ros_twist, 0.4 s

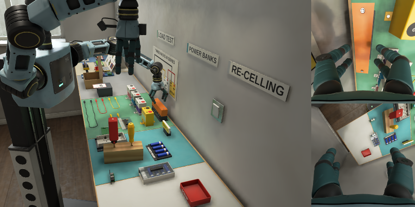R 482 -279 557, 0 0 -100, 0 100 0, 112, tips 19 -66 131, 19 66 131, -19 66 131, -19 -66 131. L 527 455 114, 9 4 -99, -90 -43 -10, 53, tips 19 35 131, 19 -35 131, -19 -35 131, -19 35 131. Base. Camera 630 -996 762, -8 90 -42, 99 10 3

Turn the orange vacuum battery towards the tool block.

right_twist: {linear: {x: 0.000, y: 0.000, z: 0.000}, angular: {x: 0.00, y: 0.00, z: 0.00}}
right_gripper: {position: 0.112}
right_thumb: {thumb_x: 0.000, thumb_y: 0.000, thumb_z: 0.000}
right_index: {index_x: 0.000, index_y: 0.000, index_z: 0.000}
right_middle: {middle_x: 0.000, middle_y: 0.000, middle_z: 0.000}
right_ring: {ring_x: 0.000, ring_y: 0.000, ring_z: 0.000}
left_twist: {linear: {x: 0.011, y: 0.002, z: -0.085}, angular: {x: 0.00, y: 0.00, z: 0.00}}
left_gripper: {position: 0.054}
left_thumb: {thumb_x: 0.000, thumb_y: 0.000, thumb_z: 0.000}
left_index: {index_x: 0.000, index_y: 0.000, index_z: 0.000}
left_middle: {middle_x: 0.000, middle_y: 0.000, middle_z: 0.000}
left_ring: {ring_x: 0.000, ring_y: 0.000, ring_z: 0.000}
cmd_vel: {linear: {x: 0.000, y: 0.000}, angular: {z: 0.000}}
